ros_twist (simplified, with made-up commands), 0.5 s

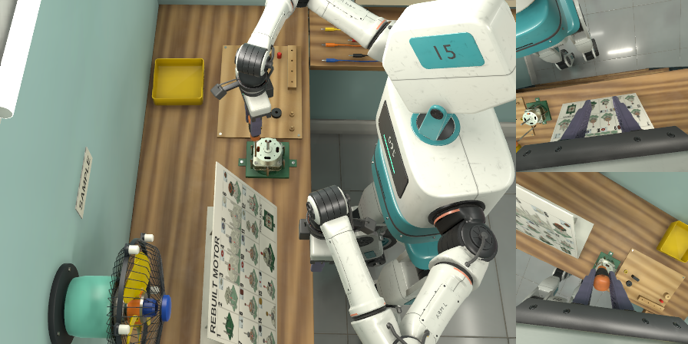R 426 -190 255, 1 0 -100, 16 -99 0, 31. L 339 177 283, 0 0 -100, 16 99 0, 51. Base. Camera 526 628 1578, -6 -46 -89, -99 14 -1

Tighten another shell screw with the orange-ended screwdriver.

right_twist: {linear: {x: -0.008, y: 0.005, z: 0.010}, angular: {x: 0.00, y: 0.01, z: 2.01}}
right_gripper: {position: 0.022}
left_twist: {linear: {x: 0.000, y: 0.000, z: 0.000}, angular: {x: 0.00, y: 0.00, z: 0.00}}
left_gripper: {position: 0.051}
cmd_vel: {linear: {x: 0.000, y: 0.000}, angular: {z: 0.000}}
